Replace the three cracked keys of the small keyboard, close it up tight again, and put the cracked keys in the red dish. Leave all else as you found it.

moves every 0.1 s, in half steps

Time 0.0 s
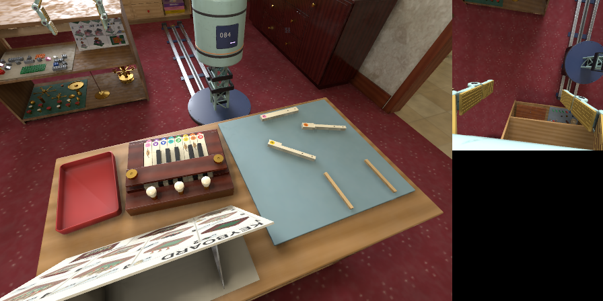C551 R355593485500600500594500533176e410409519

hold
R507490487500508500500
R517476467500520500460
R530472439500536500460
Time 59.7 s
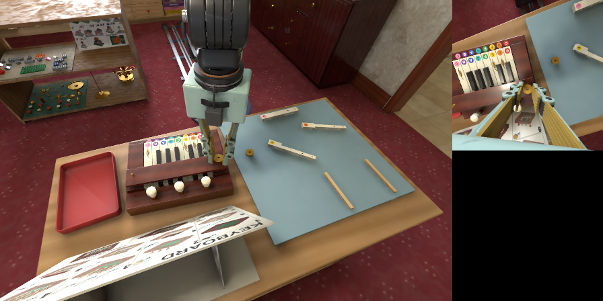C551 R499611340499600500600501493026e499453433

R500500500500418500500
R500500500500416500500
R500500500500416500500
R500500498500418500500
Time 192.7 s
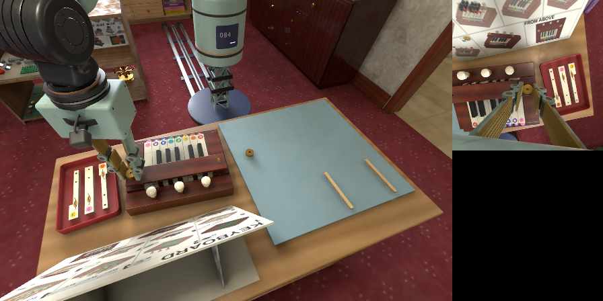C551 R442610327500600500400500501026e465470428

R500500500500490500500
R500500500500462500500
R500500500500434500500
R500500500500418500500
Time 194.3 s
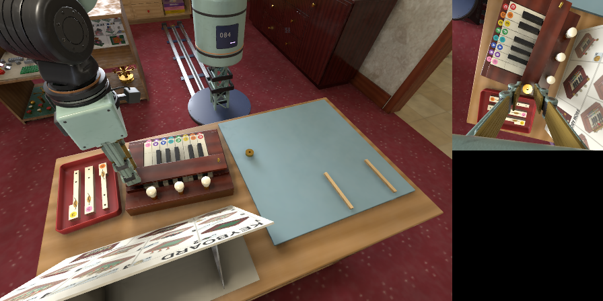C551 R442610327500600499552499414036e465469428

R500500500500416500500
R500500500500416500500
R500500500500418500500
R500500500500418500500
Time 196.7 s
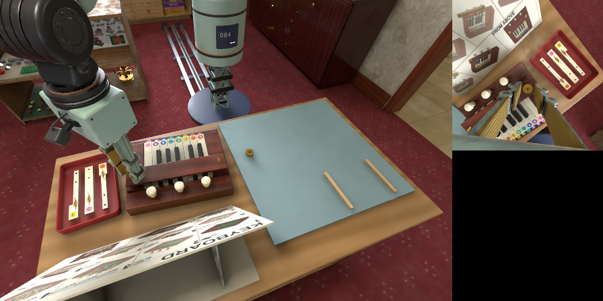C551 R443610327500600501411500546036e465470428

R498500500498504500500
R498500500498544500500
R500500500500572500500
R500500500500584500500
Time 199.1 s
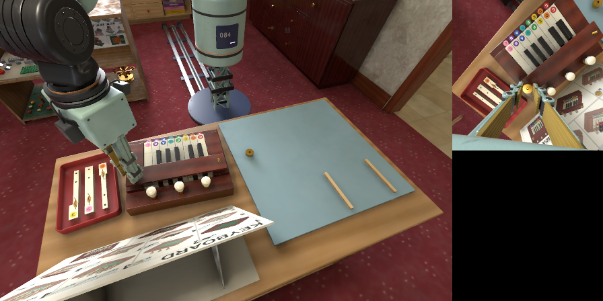C551 R442610327500600500578500437026e465470428

R500500502500582500500
R500500502500582500500
R502500500500582500500
R502500500500582500500
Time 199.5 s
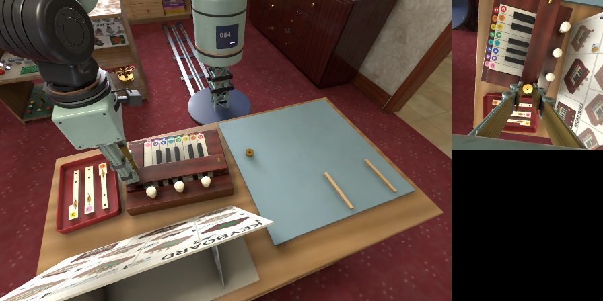C551 R442611327499600500527500404026e465470428

R502500500500582500500
R500500500499584498500
R500500500499582498500
R500500500500582500500
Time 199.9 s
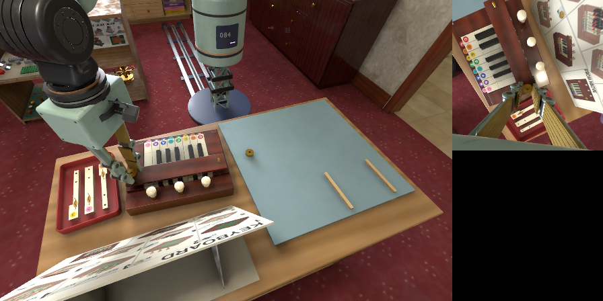C551 R442611327500600500466500406026e465470428

R502500500500584500500
R502500500500582500500
R500500500498582500500
R500500500500582500500
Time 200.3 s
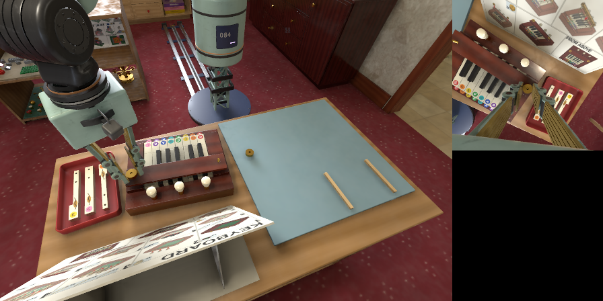C551 R442611327500600500418500443026e465470428

R500500500500582500500
R500500498500584500500
R500500498500568500500
R500500500500534500500
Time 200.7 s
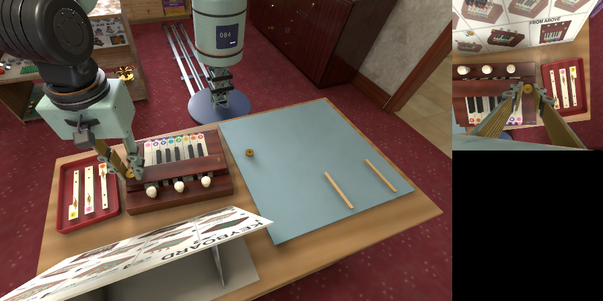C551 R442611327500600501400500498026e465470428

hold
hold
R500500500498496500510
R500500500498488500500
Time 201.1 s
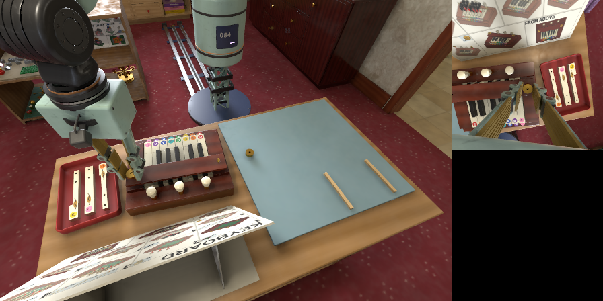C551 R442611327500600500400500500034e465470428

R500500500500462500500
R500500500500434500500
R500500500500418500500
R500500500500416500500
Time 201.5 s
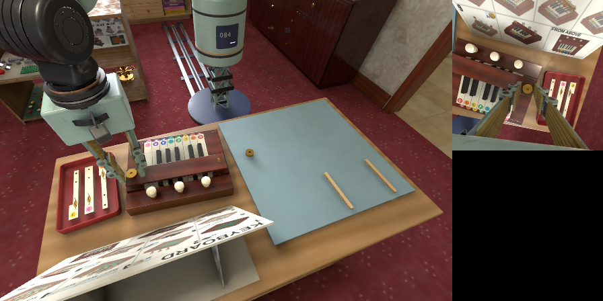C551 R442610327500600500412500453037e465469428

R500500498500418500500
R500500500500418500500
R500500500500418500500
R500500500500418500500
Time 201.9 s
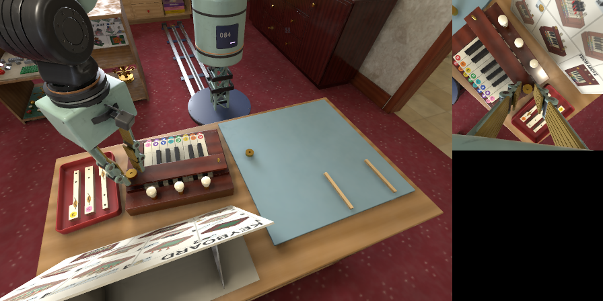C551 R442611327500600500455500410037e465469428

R500500500500416500500
R500500500500416500500
R500500500500418500500
R500500500500418500500
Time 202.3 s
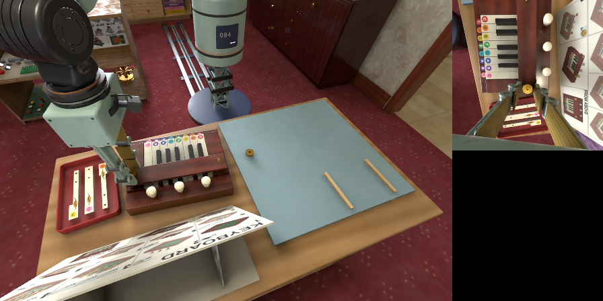C551 R442611327500600500516500401037e465470428

R500500500500418500500
R500500500500418500500
R500500500500418500500
R500500500500418500500
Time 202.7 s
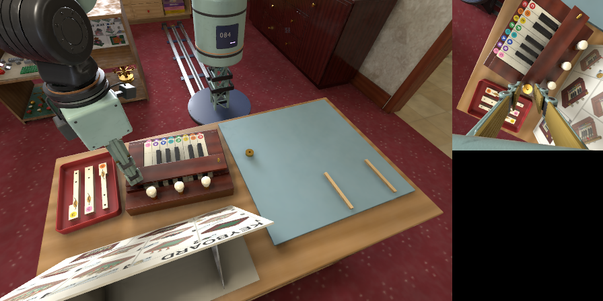C551 R442610327500600500570500429037e465470428

R500500500500418500500
R500500500500418500500
R500500500500418500500
R500500500500418500500
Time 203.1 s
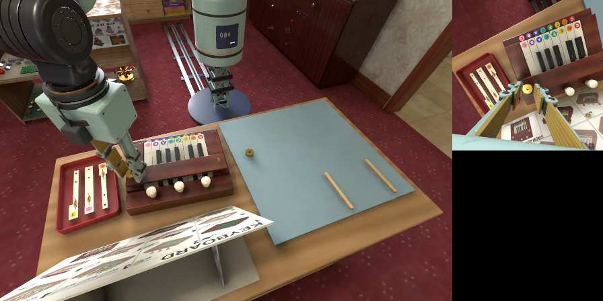C551 R442611327500600500598500483037e465470428

R500500500500418500500
R500500500500418500500
R500500500500418500500
R500500500500418500500
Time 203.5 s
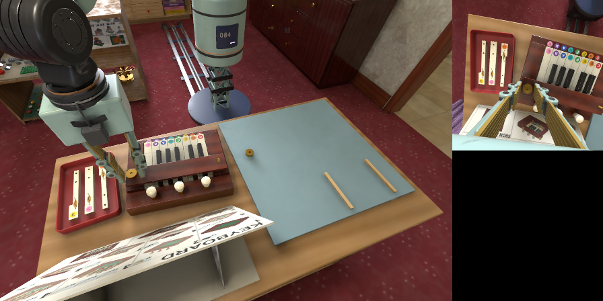C551 R442611327500600500590499543037e465470428

R500500500500416500500
R500500500500418500500
R500500500500418500500
R500500500498418500500
